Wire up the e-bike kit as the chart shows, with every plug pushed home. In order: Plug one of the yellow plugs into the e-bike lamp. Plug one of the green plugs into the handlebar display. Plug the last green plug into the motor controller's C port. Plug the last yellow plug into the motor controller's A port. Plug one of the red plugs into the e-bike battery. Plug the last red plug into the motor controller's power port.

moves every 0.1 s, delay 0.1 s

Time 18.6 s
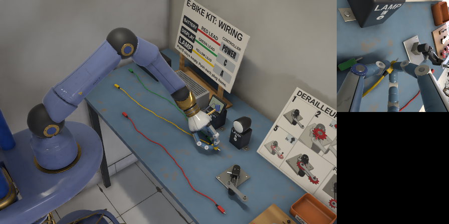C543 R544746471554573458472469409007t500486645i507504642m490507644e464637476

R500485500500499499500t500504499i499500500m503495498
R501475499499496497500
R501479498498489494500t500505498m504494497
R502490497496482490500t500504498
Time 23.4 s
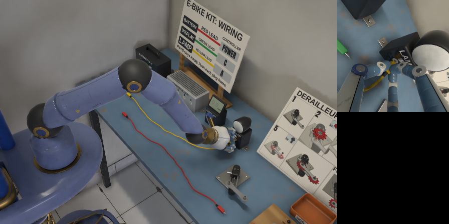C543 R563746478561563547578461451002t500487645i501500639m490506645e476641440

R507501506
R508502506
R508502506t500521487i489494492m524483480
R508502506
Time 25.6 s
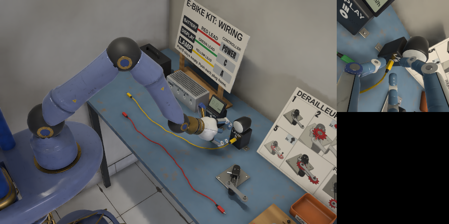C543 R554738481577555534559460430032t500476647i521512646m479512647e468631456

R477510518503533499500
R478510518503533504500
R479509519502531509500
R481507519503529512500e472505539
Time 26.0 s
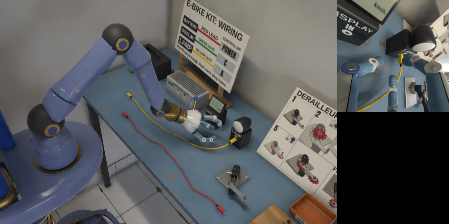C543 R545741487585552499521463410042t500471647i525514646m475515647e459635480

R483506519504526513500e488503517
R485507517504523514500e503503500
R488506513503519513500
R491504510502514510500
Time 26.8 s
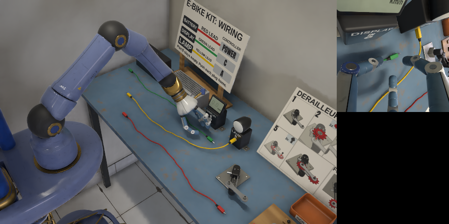C543 R535746495558573465483469407043t500471647i526515646m474515647e456637487

R503501497t500504500i497498500m503498500
R513504490t500505500i496498500m504497500
R521508485t500505500i493496500m504497500
R519513487501499500500t500505500i496498500m504497500
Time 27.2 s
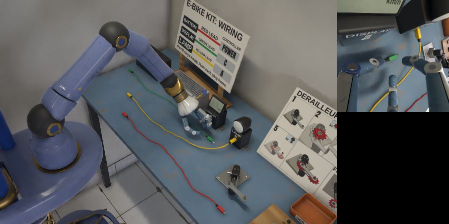C543 R536746494558573465483469407041t500472647i525514646m475514647e458638486

R512515491t500505500i496498500m505498500
R505513496t500505500i496498500m505498500
R502510499t500504498i495497498m505498498
R500508500t500501500i499500500m501500500
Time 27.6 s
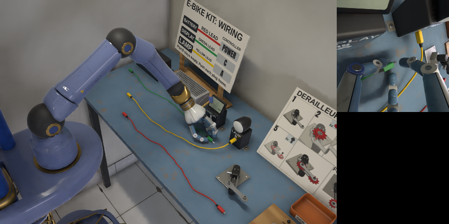C543 R542752489558574465483469406028t500479647i520511647m480511647e462643486

R499507500t500503499i497498499m503498499
Rt500507497i491495496m509494496
Rt500509497i489493495m511493495
Rt500506498i492495496m508495496
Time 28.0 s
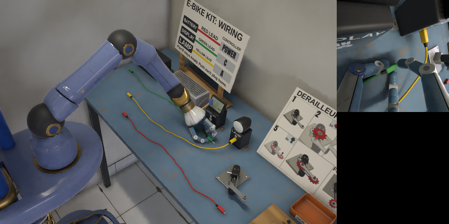C543 R543755490559573466483469406017t500484645i515508645m486509645e462644487

R500500500t500498501i504502502m497500501
Rt500497502i507504504m495500502
Rt500496502m495500502
Rt500498502m498500501
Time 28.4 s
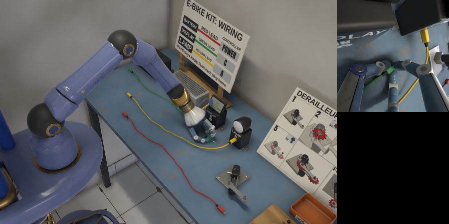C543 R543755489559573466483469406012t500486645i511506644m488508645e463645487

R500501501
hold
hold
hold
R500500500i499500500m501498500
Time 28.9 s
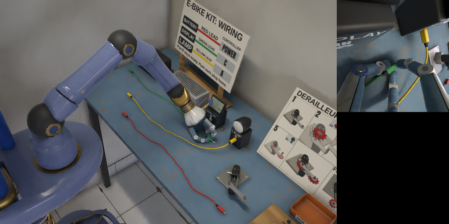C543 R543755490559573466483469406015t500486645i514508646m487509645e463645487

Rt500503499i494497498m505495498
Rt500507496i489494494m511492494
Rt500507497i491495495m509494495
R500499500t500504498i498499499m504496498
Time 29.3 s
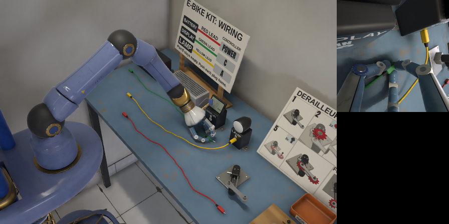C543 R543755490559573466484469406008t500487645i508504643m489508645e462644487

R500494500t500504499m503495498
R500489500t500506498i500500501m505493497
R500481500t500504498m504494497
R500476500i500500501m503494498
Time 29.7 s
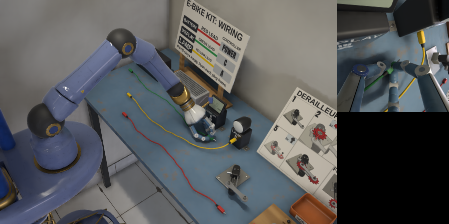C543 R543752490559573466484469406007t500487645i507504643m489508645e462643486

R500483499
Rt500505498i499500500m504493497
Rt500504499i501500500m503494498
hold
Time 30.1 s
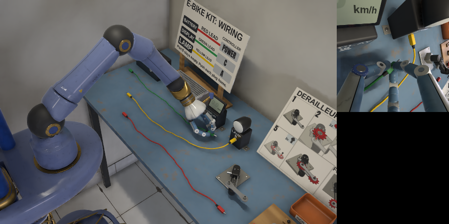C543 R543747490559573466484469406008t500487645i507504643m489508645e460638483

hold
Rt500504498m504494497
R500494501500499500500t500505498i499500500m505494497
R499481501499497500500
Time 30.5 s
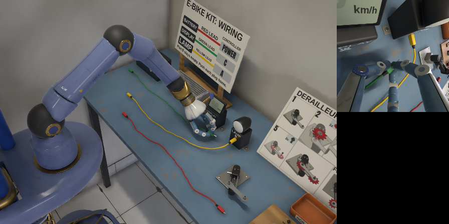C543 R543746490559573466484469406008t500487646i508504643m488508646e461639483

R497474501499493499500
R494482503500484498500
R492493505499476498500
R490500505499473498500t500506497i499499499m505493496
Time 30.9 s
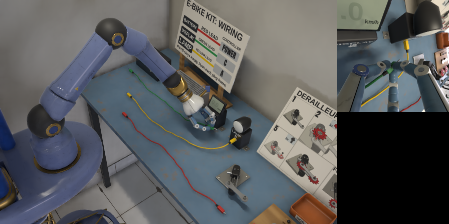C543 R542739491564572473495469405008t500487646i507504643m489508646e456631481

R489503505499473499500t500507496i497498498m507492495
R489505505499472499500t500506497i498499499m506492496
R490504505499472499500t500507497i498499499m507492496
R491503506500471498500t500508497i497499499m508491495
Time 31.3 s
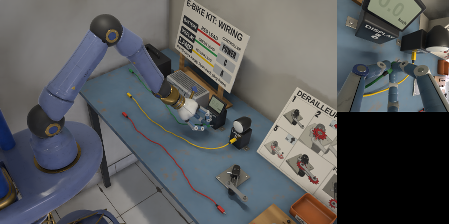C543 R537740494571570502536466413006t500487646i506503642m489508646e453626477

R492501507500471498500t500509496i496498498m510490493
R493501507500471498500t500511495i495497497m512489492
R494502507500471498500t500512494i495497497m513488491
R495504507500472498500i496497498m513487491
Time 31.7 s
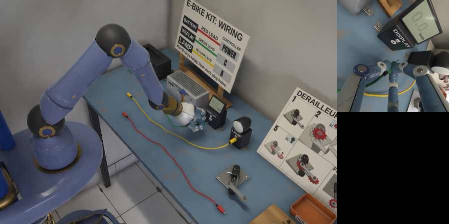C543 R533741497567569527564464432004t500488646i504503642m489508646e461625459

R501506509501477498500i497498498m513487490
R511511512501486498500
R515513512501493499500
R510507508t500511495i500499500m511487492
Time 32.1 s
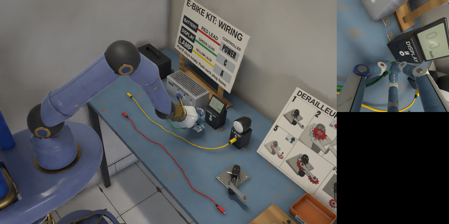C543 R533744502557568546581462455003t500488646i503502641m489508646e468630446

Rt500512493i499498499m513486490
Rt500509495i502501501m509488493
R500500500t500508495i504502502m508488494
hold
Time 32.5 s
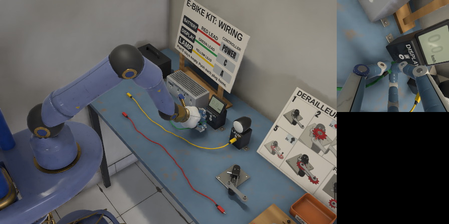C543 R536746504556567548582462456004t500488646i504502641m489508646e471633446

Ri502501502
Rt500507497i499499500m506491496
Rt500506498i500500499m504493497
R502500500
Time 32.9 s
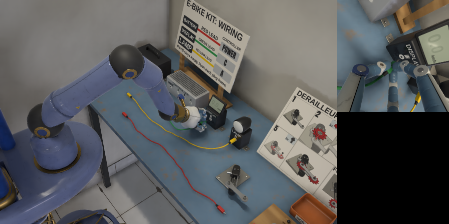C543 R536746504557567548582462456006t500487646i506503643m489507646e471633446

R505502501t500506497i501500500
R506502502
R505501503
R504499503
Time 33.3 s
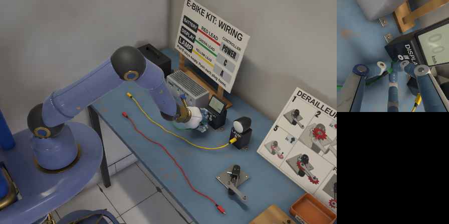C543 R538747504556567548582463456007t500487646i507503643m488507646e472634446

R504499503
R504500503
R503500502
R502500502
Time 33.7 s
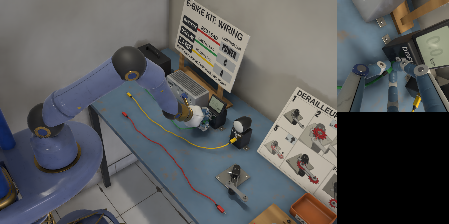C543 R539747506556567548582463456007t500487646i507503643m488507646e472635446

Rt500507497i499500500m506493496
Rt500508497i497499499m508492495
R501500500t500509496i496498498m509491494
Rt500510495i495497497m511490493
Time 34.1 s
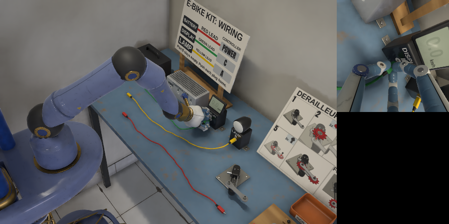C543 R539747506556567548582463456006t500487646i505503643m488507646e472635446

Rt500516491i489494492m518485486
R502499501t500522487i484491487m524481480
R504500502t500522486m525481479
R505501503i486492489
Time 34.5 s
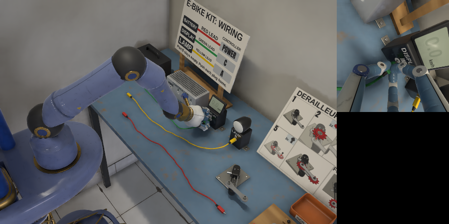C543 R539746506557567548582462456002t500488646i502501640m489507645e472635446

R505501503i488493491
R506501504i489493492
R507501505
R507501505i490494493m525481479
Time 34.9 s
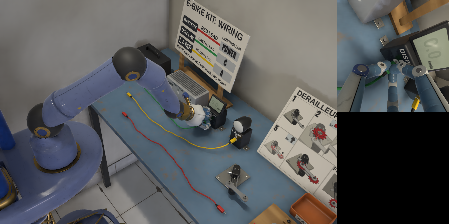C543 R540746507556567548582463456002t500488645i501501639m489506645e473635447

R508502505
R508502505
R509502506i491494494m525481478
R509503507
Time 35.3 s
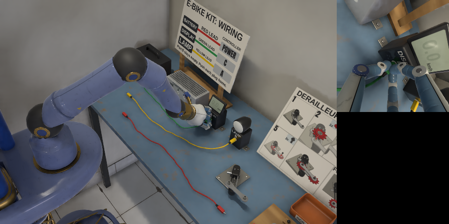C543 R542746508556567548582463456001t500488645i501500639m489506645e473636447

R501501500500500500500t500521488i488493491m526486481
R500502500
hold
hold
